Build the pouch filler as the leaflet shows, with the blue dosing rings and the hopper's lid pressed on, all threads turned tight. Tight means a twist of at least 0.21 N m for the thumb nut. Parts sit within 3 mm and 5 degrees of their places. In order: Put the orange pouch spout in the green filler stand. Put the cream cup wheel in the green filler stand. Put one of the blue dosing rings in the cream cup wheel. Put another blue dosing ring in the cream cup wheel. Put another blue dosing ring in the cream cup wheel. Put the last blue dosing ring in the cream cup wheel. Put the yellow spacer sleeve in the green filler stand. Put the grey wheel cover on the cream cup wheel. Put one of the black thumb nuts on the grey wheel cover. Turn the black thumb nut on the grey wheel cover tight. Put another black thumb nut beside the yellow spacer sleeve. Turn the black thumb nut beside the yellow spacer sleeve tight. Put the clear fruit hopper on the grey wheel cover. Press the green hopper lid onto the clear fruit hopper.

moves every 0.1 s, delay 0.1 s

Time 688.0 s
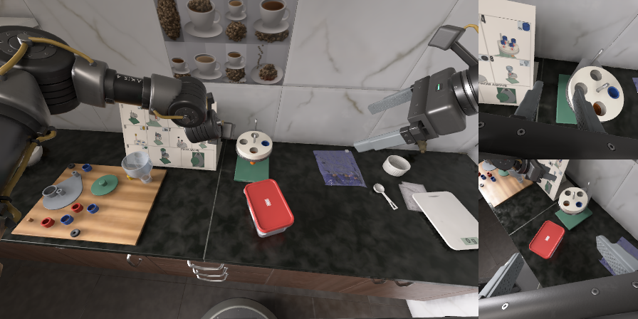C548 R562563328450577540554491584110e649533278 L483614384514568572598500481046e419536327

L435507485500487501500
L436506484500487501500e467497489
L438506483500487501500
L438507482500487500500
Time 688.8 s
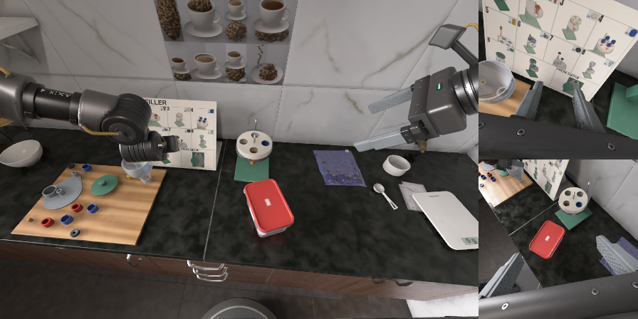C548 R562563328450577540554491584110e649533278 L436618371490568573599499515046e392536318

L439508478500486501500
L440508477500486501500
L439509476500485500500
L440510475500485500500e471504477
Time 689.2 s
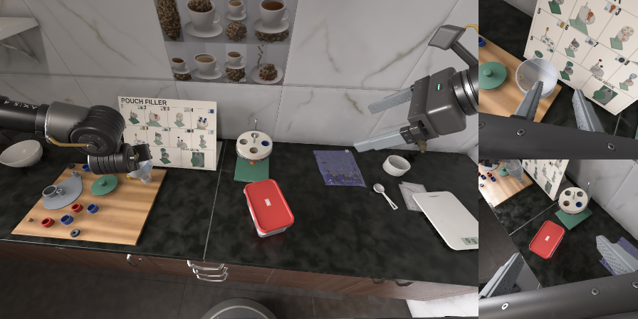C548 R562563328450577540554491584110e649533278 L410622362475567570594500534046e377538309

L440511474499485500500
L442512475500485500500
L443517474500485501500
L446523474500486501500
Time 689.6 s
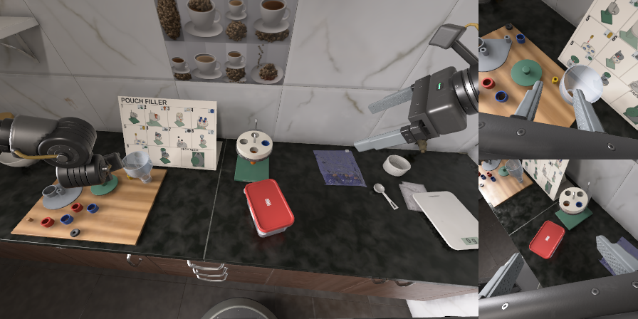C548 R562563328450577540554491584110e649533278 L391625354463568564587500550046e368539301

L448528474500487500500e469526466
L450531475500487500500e469536459
L451532474500487500500e469539455
L451534473500488500500
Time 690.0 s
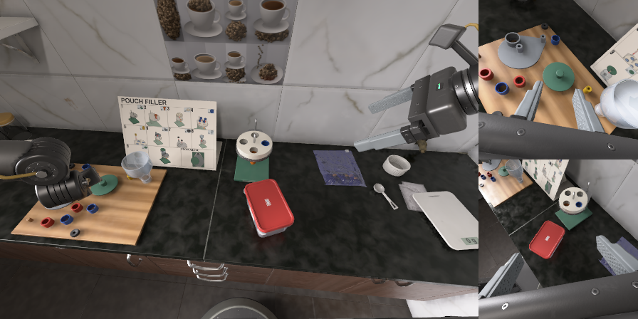C548 R562563328450577540554491584110e649533278 L371635344452568556576500565046e356549288

L452535473500488500500
L455535474500489500500e485517464
L461536477500490500500e491517473
L468534480501492500500
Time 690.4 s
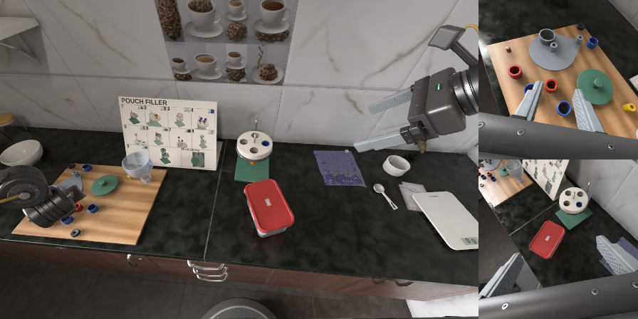C548 R562563328450577540553491584110e649534278 L353649334444568547565500576046e349559273

L479529487501495500500
L489521493e499510494
L498511499500499500500e500509498
hold
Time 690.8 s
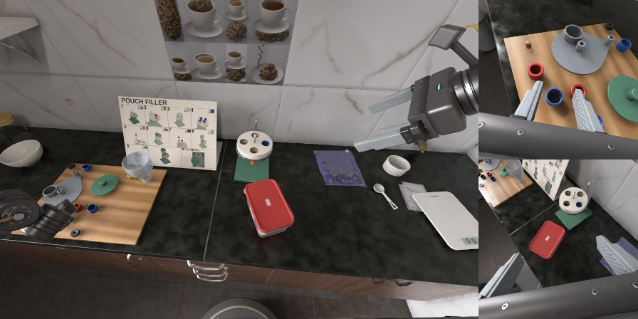C548 R562563328450577540554491584110e649533278 L343660328440567543558500581046e347564268

hold
hold
hold
L497504502
